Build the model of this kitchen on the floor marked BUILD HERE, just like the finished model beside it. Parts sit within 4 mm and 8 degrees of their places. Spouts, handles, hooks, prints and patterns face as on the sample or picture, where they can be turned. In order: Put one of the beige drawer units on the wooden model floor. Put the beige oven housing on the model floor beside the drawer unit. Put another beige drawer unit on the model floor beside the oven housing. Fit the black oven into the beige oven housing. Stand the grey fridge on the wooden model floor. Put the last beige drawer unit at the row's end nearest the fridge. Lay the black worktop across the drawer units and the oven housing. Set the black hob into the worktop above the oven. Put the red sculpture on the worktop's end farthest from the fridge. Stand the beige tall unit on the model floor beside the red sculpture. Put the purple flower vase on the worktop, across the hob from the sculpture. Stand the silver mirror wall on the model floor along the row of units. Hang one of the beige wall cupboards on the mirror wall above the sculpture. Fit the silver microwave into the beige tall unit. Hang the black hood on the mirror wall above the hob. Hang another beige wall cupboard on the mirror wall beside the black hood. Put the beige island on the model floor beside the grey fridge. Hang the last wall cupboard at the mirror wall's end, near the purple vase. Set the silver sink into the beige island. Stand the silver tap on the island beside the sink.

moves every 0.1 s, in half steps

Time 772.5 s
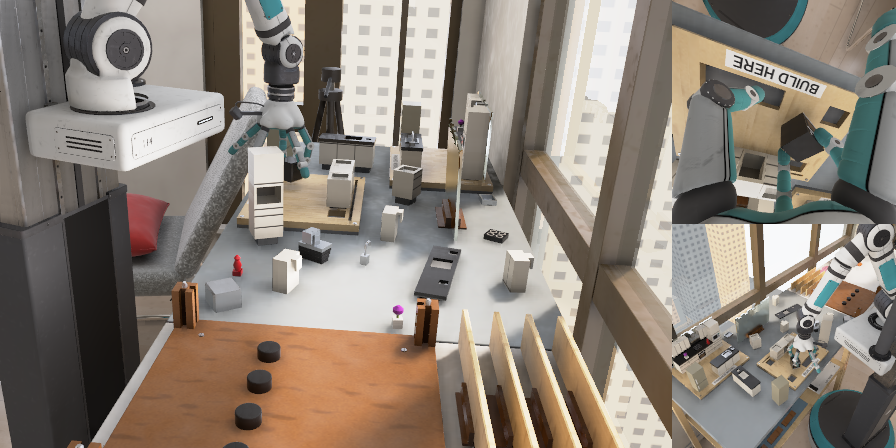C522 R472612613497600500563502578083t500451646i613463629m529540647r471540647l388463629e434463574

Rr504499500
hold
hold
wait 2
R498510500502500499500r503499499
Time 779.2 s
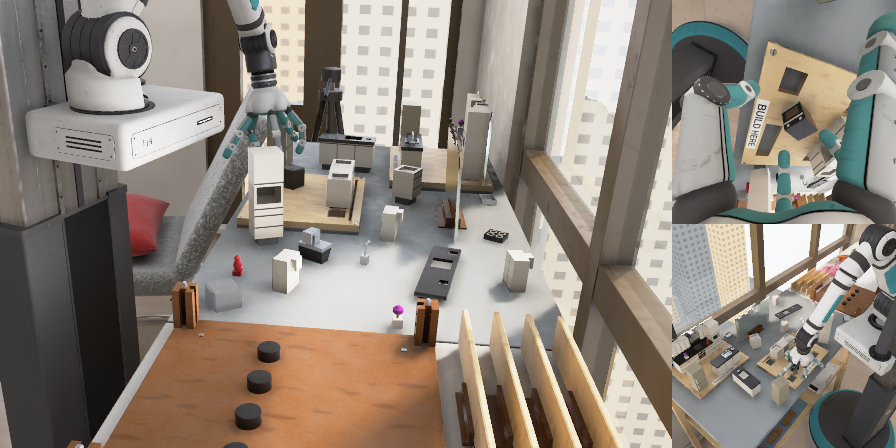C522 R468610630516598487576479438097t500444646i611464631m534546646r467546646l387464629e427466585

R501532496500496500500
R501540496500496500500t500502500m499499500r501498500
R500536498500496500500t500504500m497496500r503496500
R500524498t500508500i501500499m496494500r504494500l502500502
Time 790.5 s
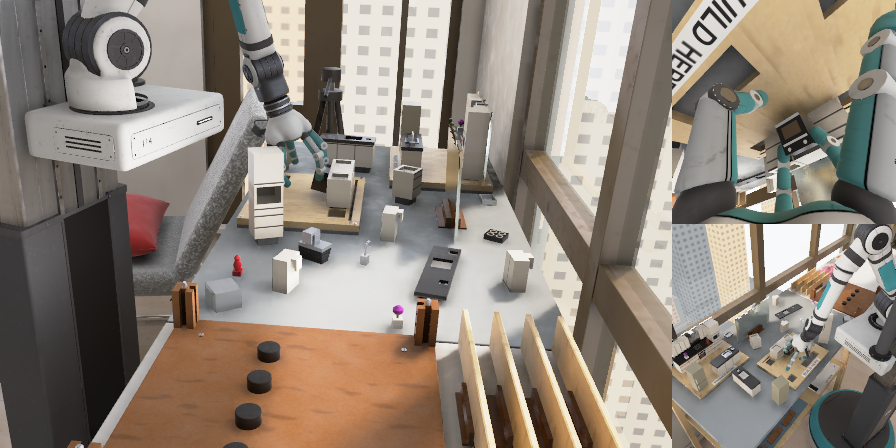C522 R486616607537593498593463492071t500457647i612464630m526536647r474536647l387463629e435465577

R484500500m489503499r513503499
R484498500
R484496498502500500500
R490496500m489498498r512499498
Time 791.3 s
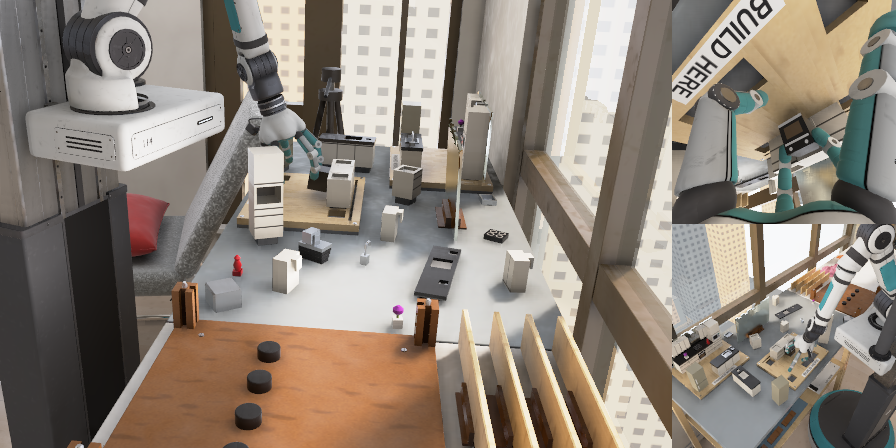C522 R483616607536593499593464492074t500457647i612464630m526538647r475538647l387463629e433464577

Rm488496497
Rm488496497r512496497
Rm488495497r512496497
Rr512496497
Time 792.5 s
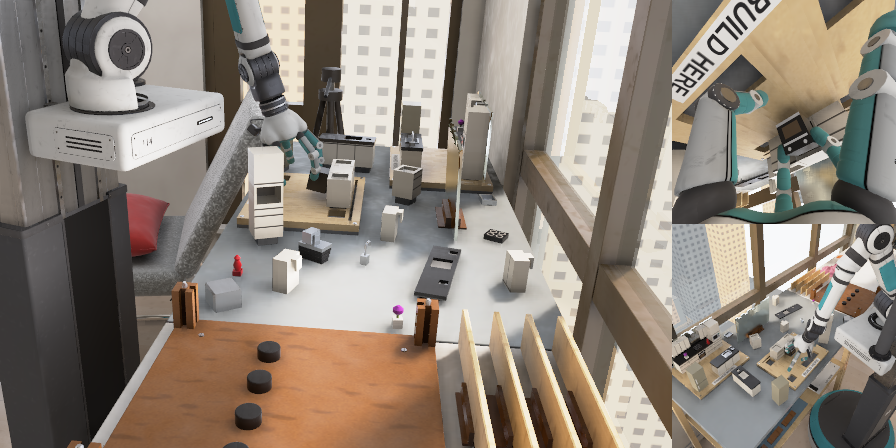C522 R484616607536593498593464491070t500457647i612464630m526535646r474535646l387463629e433464577

R509500498
R505502497r512497498
R503504497
R507504498
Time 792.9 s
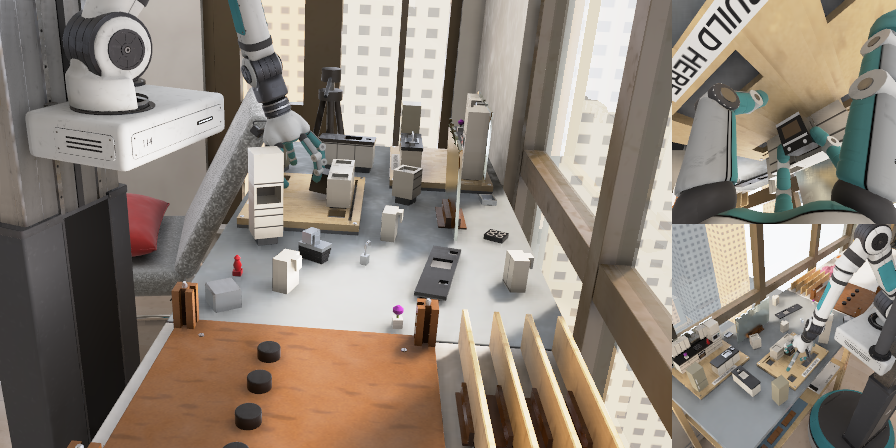C522 R485617607536593497593464491070t500457647i612464630m525534646r474534646l387463629e435465578

R511502499m488497498r513498498
R513502499
R513502499m488499499
R509504498m488501499r513501499
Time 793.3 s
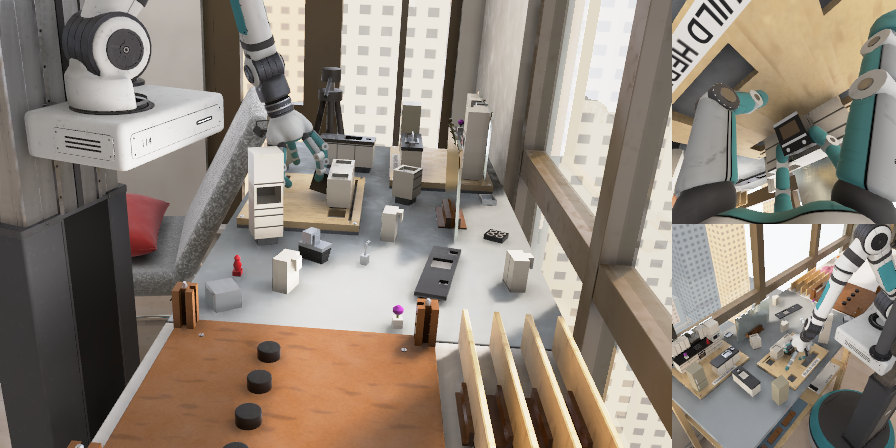C522 R487616607537593497593463491067t500457647i612464630m525532645r473532645l387463629e435465578

hold
Rm489502500r514503500
Rm489503500
Rm489503500r515504500
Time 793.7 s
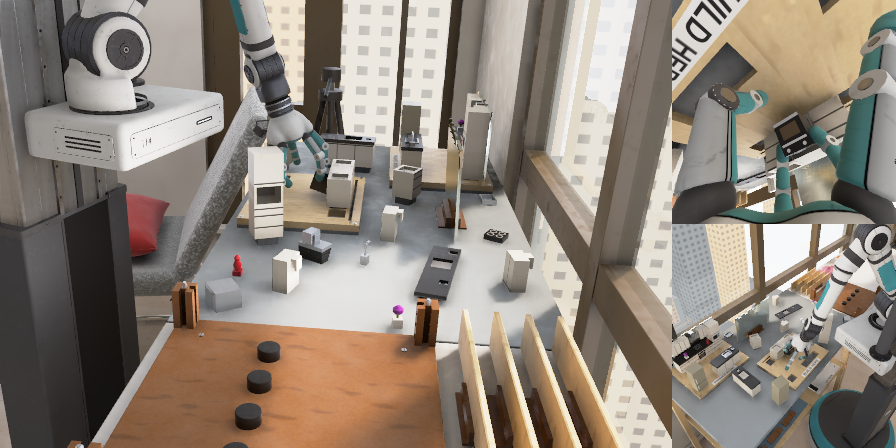C522 R487616607537593497592463491068t500457647i612464630m525533646r473533646l387463629e435465578

R499504498m489503500
R494502499m489503500
R490500500m489503499r515503498
R485498501500498502500
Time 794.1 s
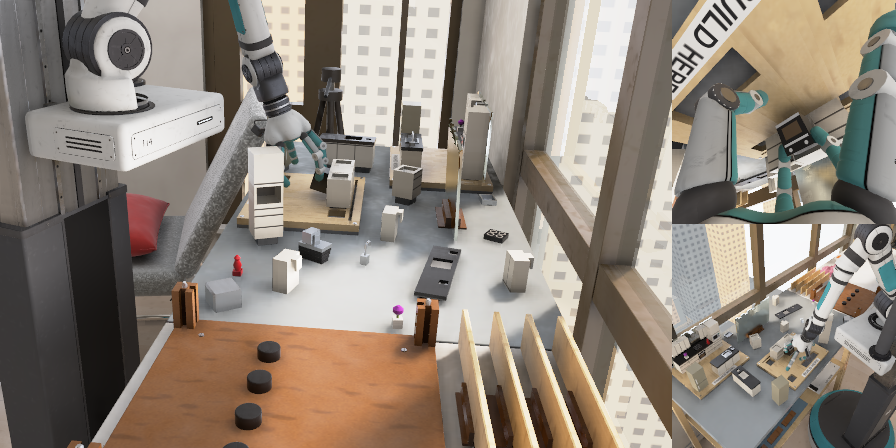C522 R486616607536593497593463491073t500457647i612464630m527537648r475537648l387463629e434465578

R485496501
R488494499r513499497
R492496498m487498497r513498497
hold
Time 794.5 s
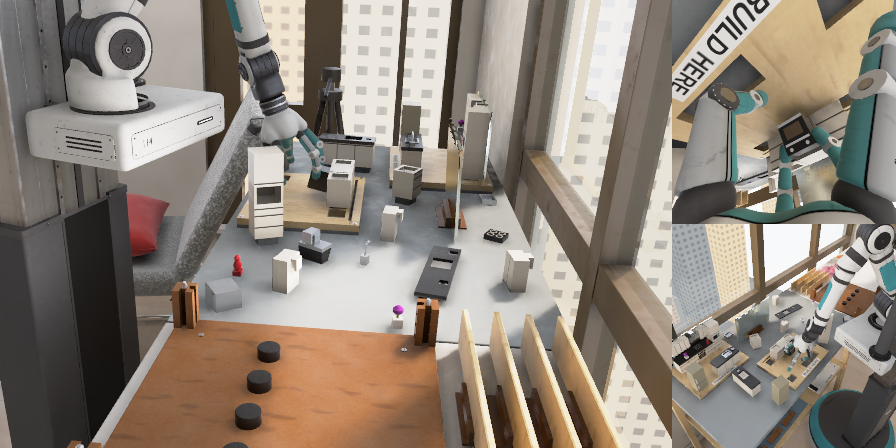C522 R484615607536593497593464492074t500457647i612464630m527538648r475538647l387463629e433464577

Rm487497497r513497497
Rm487497497
Rm486496497r512496497
Rm486496496r512496496
Rm486495496r512496496
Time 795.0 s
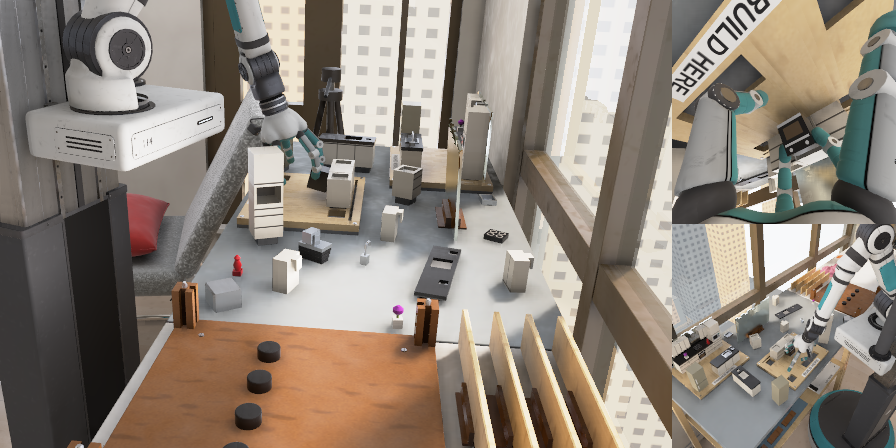C522 R484615607536593497593464492073t500457647i612464630m526537647r475537647l387463629e433464577

hold
Rr513497497
hold
Rm487496497
Rr513497497
R503500497500498500500
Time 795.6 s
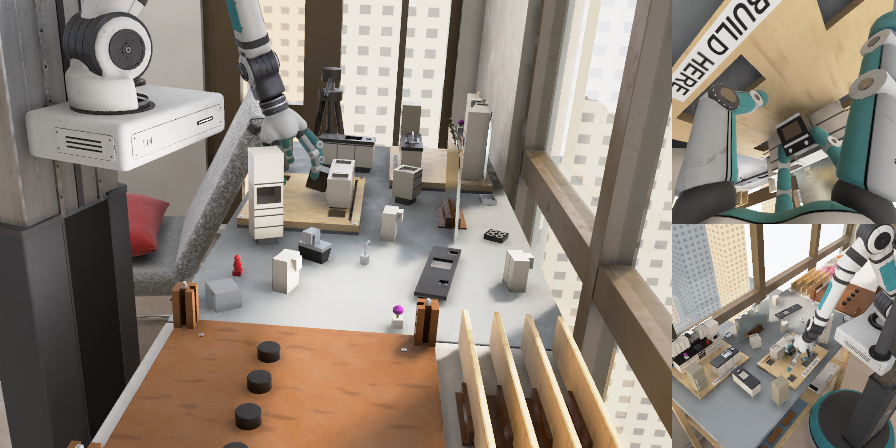C522 R484615607536593497593464492071t500457647i612464630m526536646r474536646l387463629e433464577

R508500494502496500500
R512500495502496500500m486496497
R511500497
R506504499r513497498
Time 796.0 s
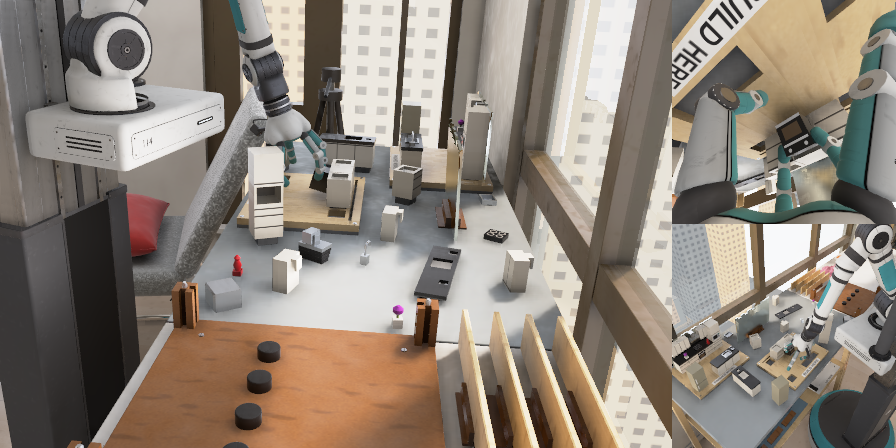C522 R486616606536593499593464494071t500457647i612464630m526535646r474535646l387463629e434464577

R500506498
R499506498r513497498
R500506498
R507506498
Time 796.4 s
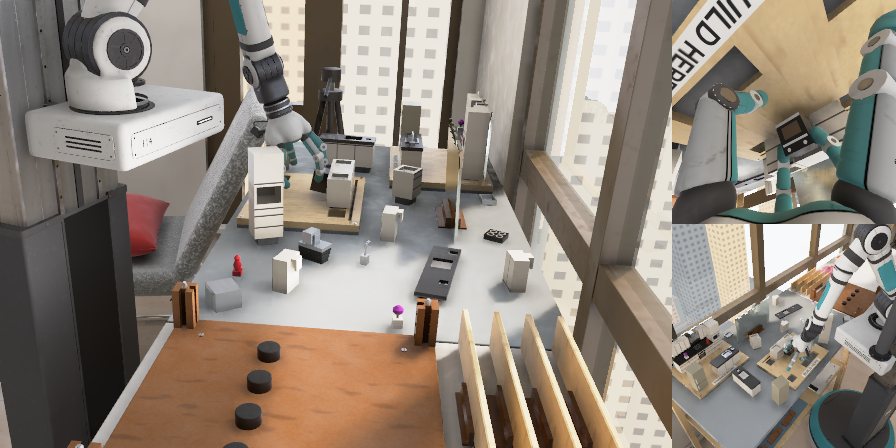C522 R486617607536593499593464494070t500457647i612464630m525534646r474534646l387463629e435465578

R511504499
R509504498m487499499
Rr514500499
R503506497m487500499r514501499
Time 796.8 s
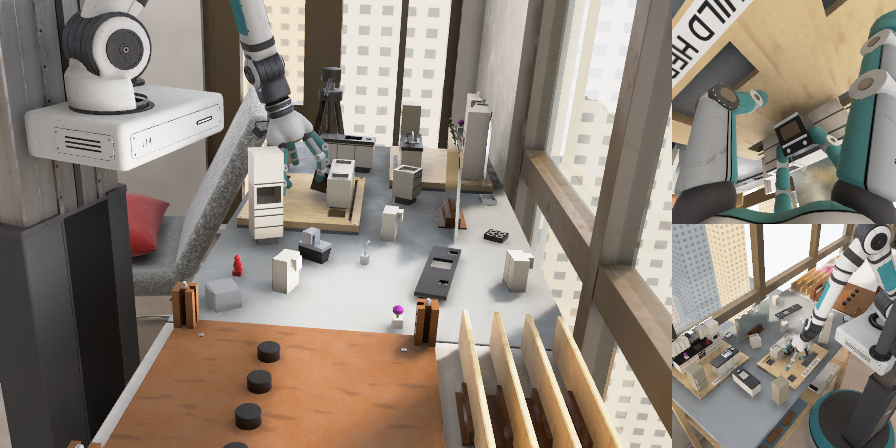C522 R487616607537593499593463494068t500457647i612464630m525533646r474533646l387463629e436465578

Rm487501499
Rr514502499
R497506497m487501499
R492504498m487502499r514503499
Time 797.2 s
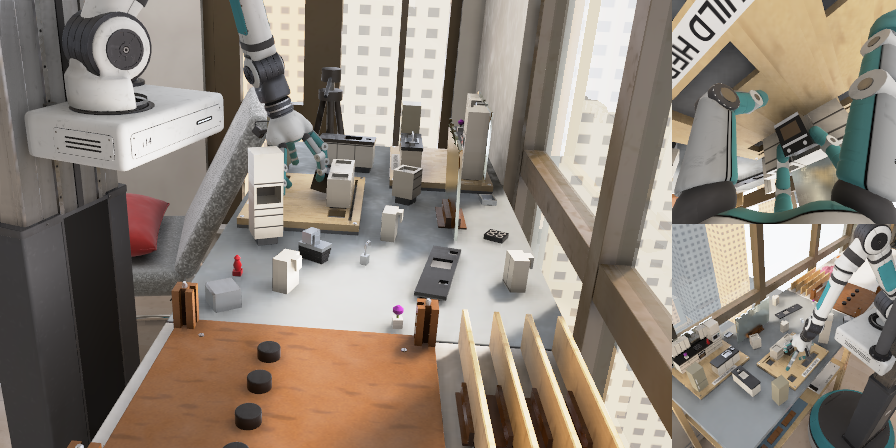C522 R487616607537593499593463494069t500457647i612464630m525534646r474533646l387463629e435465577

R488502499r515503499
R484498500
R484496500m488500498
R486496499
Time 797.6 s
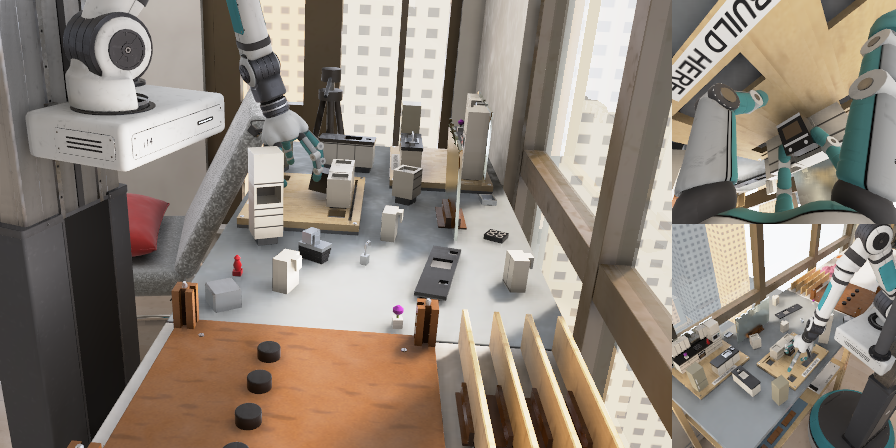C522 R484616607536593499593464494073t500457647i612464630m526537648r474537648l387463629e434464577

hold
R496498499m487498497r514498497
hold
Rm487497497r514497496
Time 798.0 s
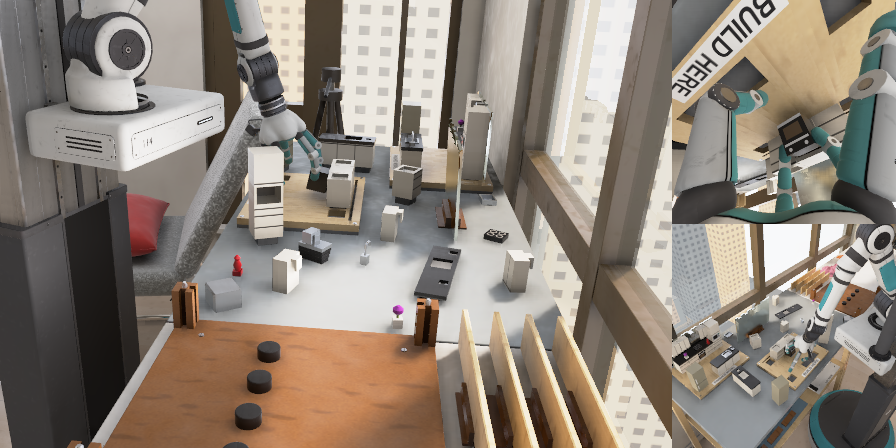C522 R483616607536593499593464494073t500457647i612464630m526537647r475537648l387463629e433464577

R499500498500502498500m487497497
R499500498501502496500m486496496r514497496
R496502499500500492500
R492506498499502485500r513497496
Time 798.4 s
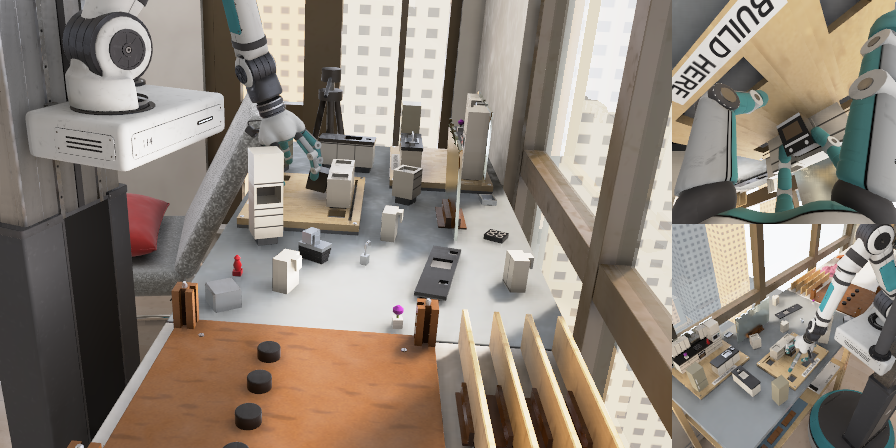C522 R483616607539592499592461493072t500457647i612464630m526536647r475537647l387463629e433464578

R490508500500502484500
R492506500499502485500m486497497r513496497
R496502499500502490500
R499500498499500494500m486497497
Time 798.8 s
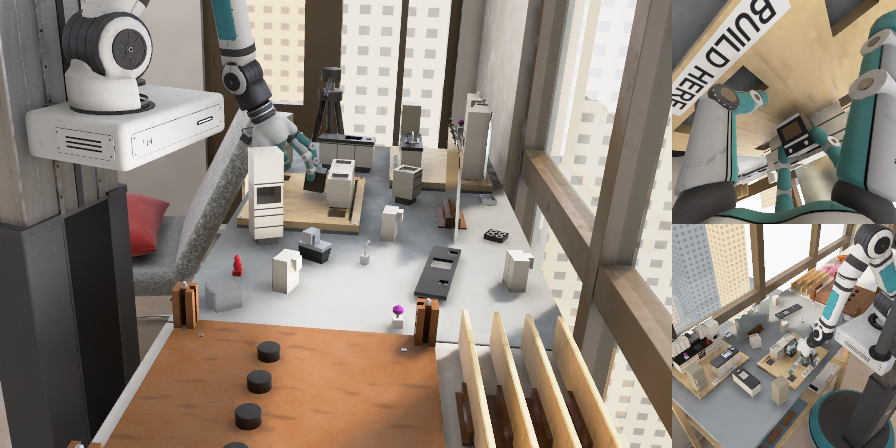C522 R482618607548588497587452492071t500457647i612464630m526536646r474536646l387463629e432466582

R499500498r514496497
hold
hold
R505496497m486496497
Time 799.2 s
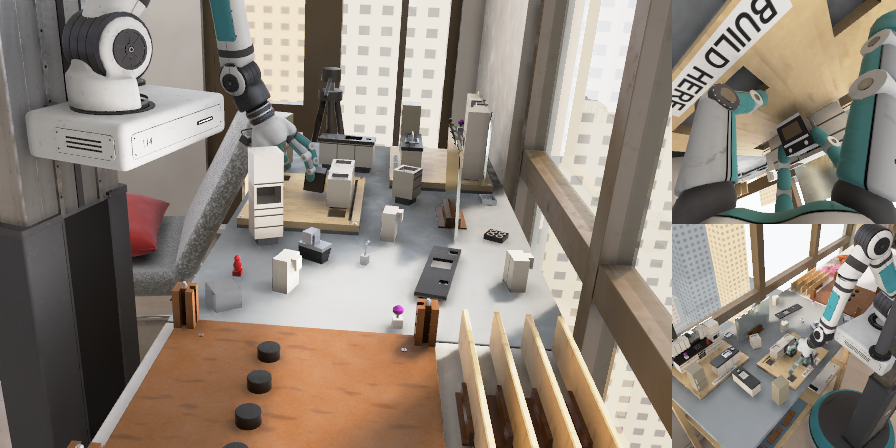C522 R482618607549587497587451492071t500457647i612464630m526536646r474536646l387463629e432466583

R511496497
R513498497
R511498497
R511498499
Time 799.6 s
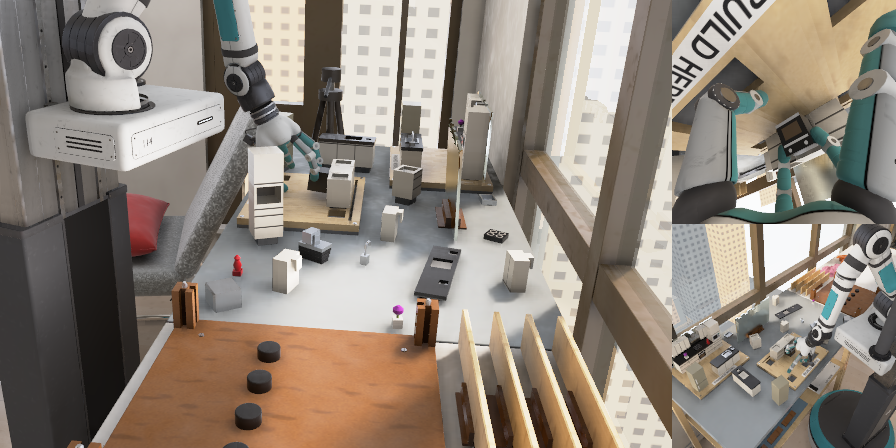C522 R484618607549587497587451492071t500457647i612464630m526535646r474535646l387463629e433466582

R509498498
R507498498
R504498499r514496498
hold
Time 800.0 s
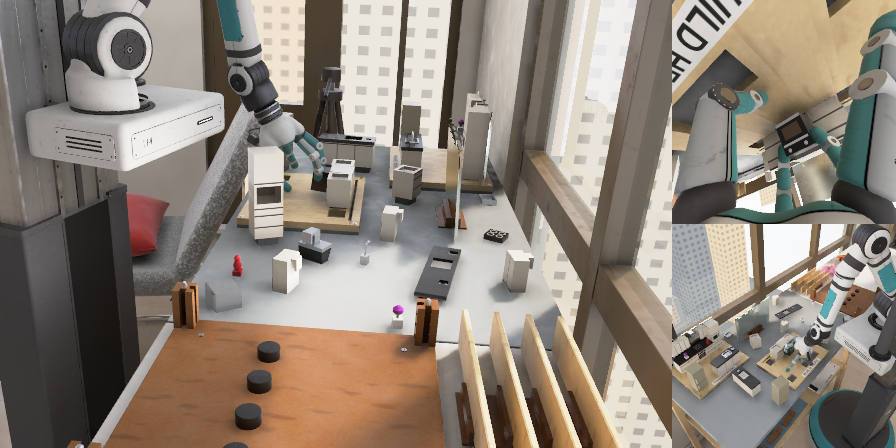C522 R486617607549587497587451492071t500457647i612464630m526535646r474535646l387463629e434467582

hold
Rm486497497
Rr514497497
hold
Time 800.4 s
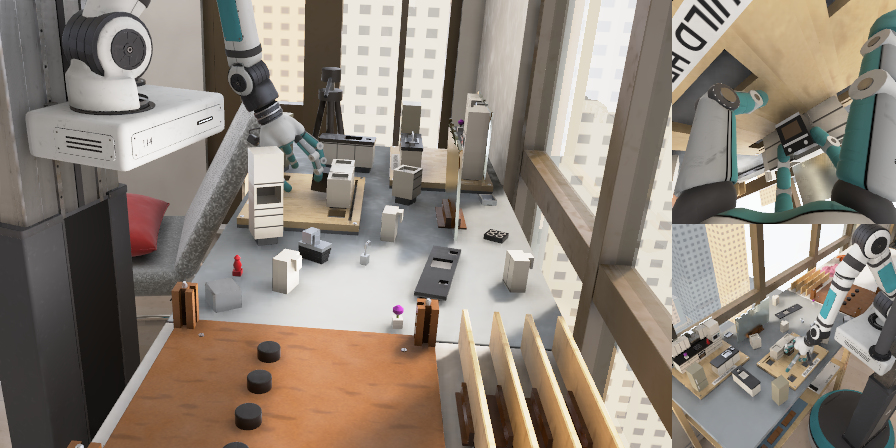C522 R486617607549587497587451492070t500457647i612464630m526535646r474534647l387463629e434467582

R499498498501500504500
R497498497502500509500
R497498495501500513500r514498497
R497498497501498515500
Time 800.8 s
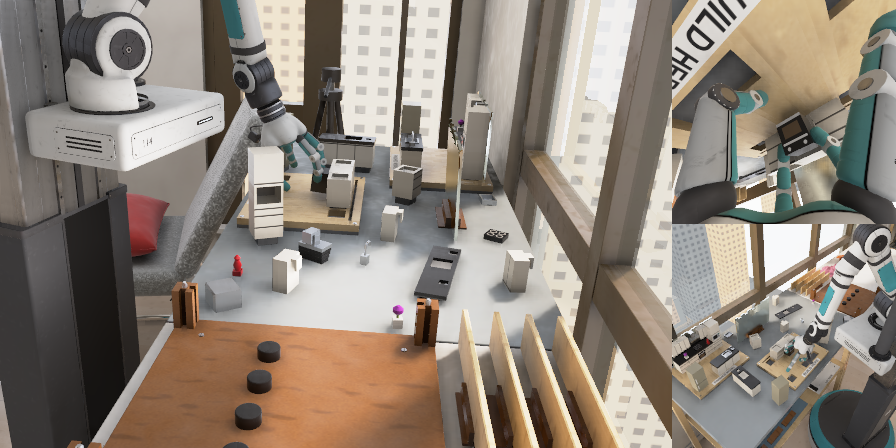C522 R486617607542591498590458492070t500457647i612464630m526535646r474535647l387463629e434466580

R496498499501498513500
R498500500502500509500
R499500498r514498496
hold
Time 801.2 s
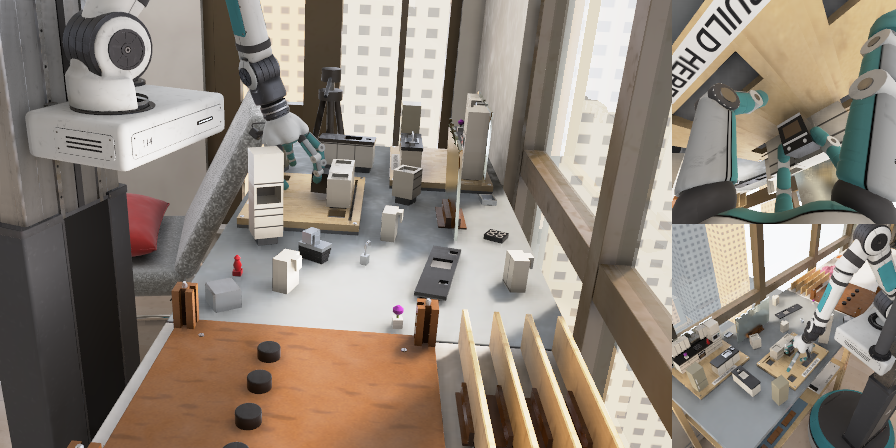C522 R485617607538593499592462492071t500457647i612464630m526535646r474535647l387463629e435465578

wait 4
Rm486498497
hold
hold
R500500498500500502500
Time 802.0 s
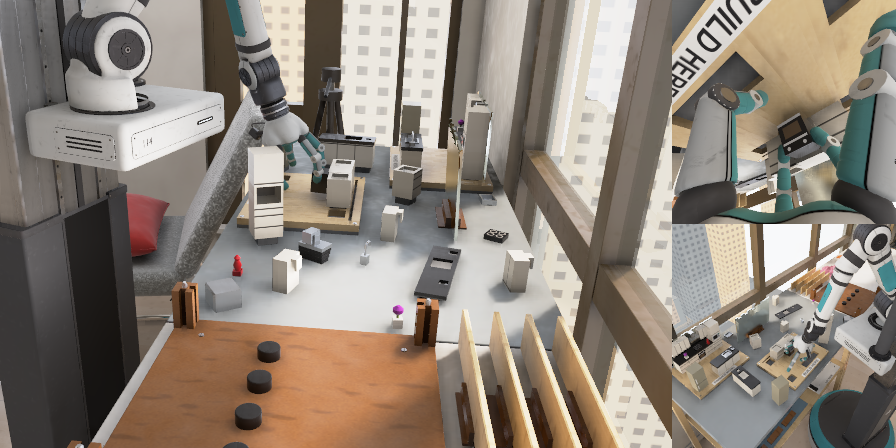C522 R485617607538593499592462492071t500457647i612464630m526535646r474535646l387463629e435465578

R502500499
R507500498501500502500
R511502497r515497498
R511502497500500502500m486498498
